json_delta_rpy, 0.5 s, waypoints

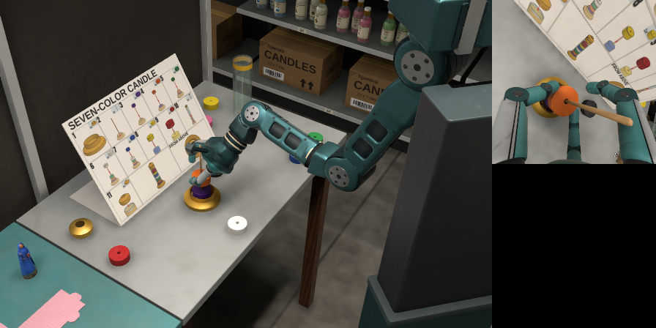R 441 371 98, 48 44 -76, 82 -54 20, 52, tips 0 -36 152, 27 16 152, -31 18 153. Base. Camera -740 526 1114, 74 -18 -64, -22 -98 1

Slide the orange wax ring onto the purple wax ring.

{"arm": {"position": {"x": 0.1, "y": 0.0, "z": -24.3}, "grip": 0.36, "thumb": {"thumb_x": 0.0, "thumb_y": -1.2, "thumb_z": 0.1}, "index": {"index_x": 1.3, "index_y": 0.5, "index_z": -0.1}, "middle": {"middle_x": -1.2, "middle_y": 0.3, "middle_z": -0.2}}, "base": {"forward": -0.1, "left": 0.0, "turn_left": 0.0}}
